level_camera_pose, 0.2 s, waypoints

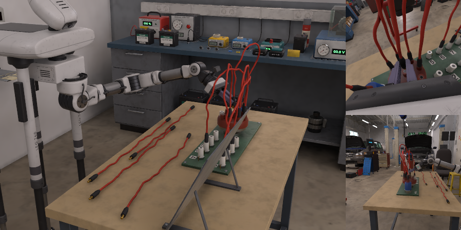R 264 576 1709, 67 51 -55, -64 1 -77, 14. Base. Camera 1566, 0 35 94, 100 0 0
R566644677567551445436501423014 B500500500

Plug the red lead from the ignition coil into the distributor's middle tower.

R566645677567551445436501423000
